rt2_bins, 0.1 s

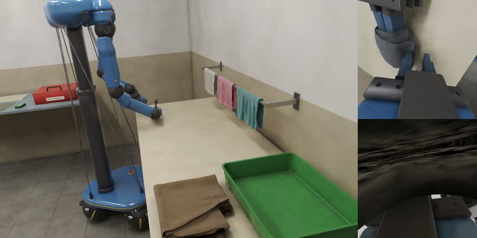R 343 64 45, 11 97 -22, -99 11 0, 7. L 288 86 37, 50 -5 -87, -86 9 -50, 27. Base. Camera 159 -1850 702, 17 92 -36, 97 -21 -7

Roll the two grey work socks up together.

0 128 128 128 128 128 128 251 125 128 128 128 128 128 175 128 128 128
